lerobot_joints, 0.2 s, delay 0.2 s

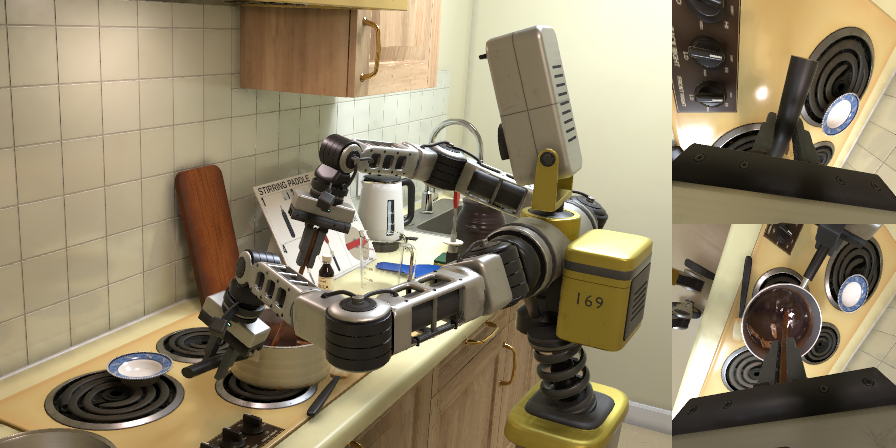R joints 109 -15 -84 62 -84 86 -55, 430 189 240, 21 18 -96, 69 67 27, 8. L joints 67 80 -68 109 -108 71 123, 465 400 93, 41 4 -91, 91 2 41, 23. Torso joints 466. Base. Camera -375 1341 673, 52 -81 -25, -83 -55 4
{"right_j1.pos": 108.7, "right_j2.pos": -15.4, "right_j3.pos": -84.3, "right_j4.pos": 61.9, "right_j5.pos": -84.1, "right_j6.pos": 86.3, "right_j7.pos": -55.4, "right_grip.pos": 8, "left_j1.pos": 67.0, "left_j2.pos": 80.1, "left_j3.pos": -67.7, "left_j4.pos": 109.4, "left_j5.pos": -108.0, "left_j6.pos": 70.8, "left_j7.pos": 122.7, "left_grip.pos": 21, "t1.pos": 465.5, "forward.pos": 0.0, "left.pos": 0.0, "turn_left.pos": 0.0}

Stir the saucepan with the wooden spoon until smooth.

{"right_j1.pos": 109.7, "right_j2.pos": -9.8, "right_j3.pos": -83.1, "right_j4.pos": 72.7, "right_j5.pos": -80.6, "right_j6.pos": 91.1, "right_j7.pos": -50.1, "right_grip.pos": 0, "left_j1.pos": 66.9, "left_j2.pos": 80.2, "left_j3.pos": -67.7, "left_j4.pos": 109.2, "left_j5.pos": -108.1, "left_j6.pos": 70.5, "left_j7.pos": 123.1, "left_grip.pos": 16, "t1.pos": 465.5, "forward.pos": -0.1, "left.pos": 0.0, "turn_left.pos": 0.0}
